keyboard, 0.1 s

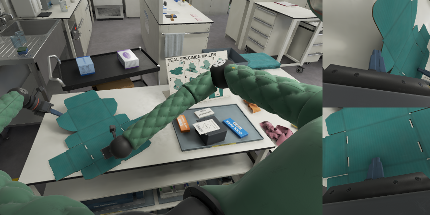R -229 756 621, -41 74 54, 79 0 61, 0. L -527 699 806, 52 78 35, 83 -36 -43, 0. Base. Camera 774, 1 62 78, 100 -2 0

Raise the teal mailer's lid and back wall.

L> r2 s1
